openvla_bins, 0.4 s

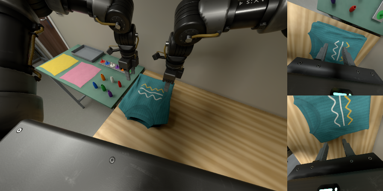R 121 -51 503, 0 58 81, 39 -75 53, 45. L -71 -113 551, -1 58 81, 39 -75 54, 45. Base. Head 14 54. Camera 1428, 0 -58 -81

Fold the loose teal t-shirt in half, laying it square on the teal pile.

120 131 102 128 128 128 202 121 131 102 128 128 128 206 128 128 128 128 128
